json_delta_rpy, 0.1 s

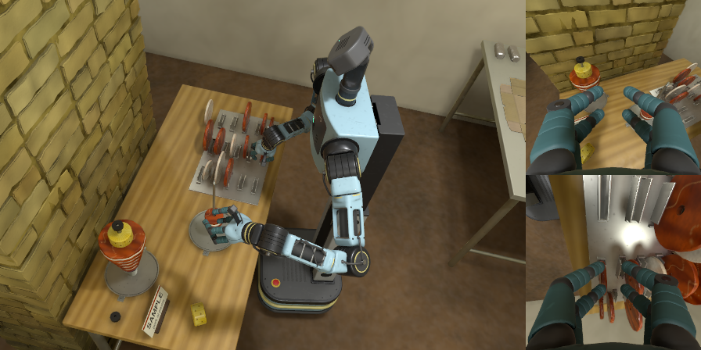R 284 -151 127, 15 -34 -93, 98 -9 19, 21, tips 19 -19 131, 19 19 131, -19 18 131, -19 -18 131. L 452 386 441, 72 -49 -48, -57 -82 0, 26, tips 19 21 131, 19 -21 131, -19 -21 131, -19 21 131. Base. Camera 421 1056 1531, -8 -61 -78, -99 0 10

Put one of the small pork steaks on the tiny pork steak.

{"right": {"position": {"x": -2.4, "y": -9.2, "z": -1.3}, "rotation": {"roll": -1.3, "pitch": 2.3, "yaw": -1.8}}, "left": {"position": {"x": -0.4, "y": 0.4, "z": 0.0}}}
